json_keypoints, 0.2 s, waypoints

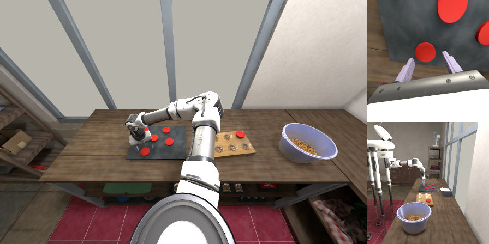R 663 227 816, 0 0 -100, 36 -93 0, 71. Base. Head -1 45. Camera 251 -1 1455, 70 -1 -71, -1 -100 0
{"arm": {"points": [663.6, 228.0, 935.6, 646.9, 269.7, 815.5, 679.5, 185.2, 815.7]}, "base": [0.0, 0.0, 0.000], "head": [-0.014, 0.789]}

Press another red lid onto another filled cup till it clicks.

{"arm": {"points": [662.8, 235.1, 934.9, 645.5, 276.6, 814.8, 678.9, 192.5, 815.0]}, "base": [0.1, 0.1, 0.000]}
